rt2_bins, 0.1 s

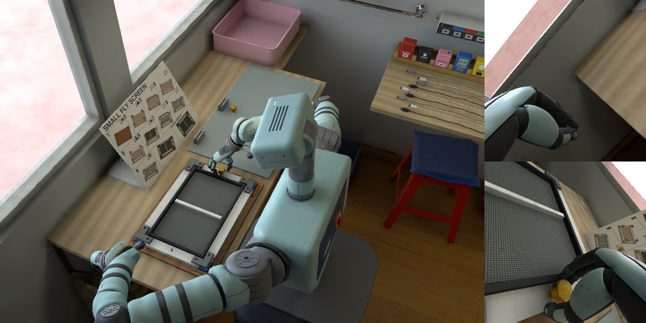R 400 -298 55, -1 -1 -100, 78 63 -2, 35, tips 13 16 104, 18 63 105, 4 63 105. L 518 250 126, 9 0 -100, -100 1 -9, 0, tips 12 -35 104, 18 -42 105, 4 -41 105. Base. Camera -140 699 1384, 28 -60 -75, -91 -42 0

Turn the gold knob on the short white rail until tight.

0 128 128 128 128 129 164 143 128 128 128 128 128 128 128 128 128 128 128 128 128 128 128 255 128 128 128 128 128 128 128 128 128 128 128 128
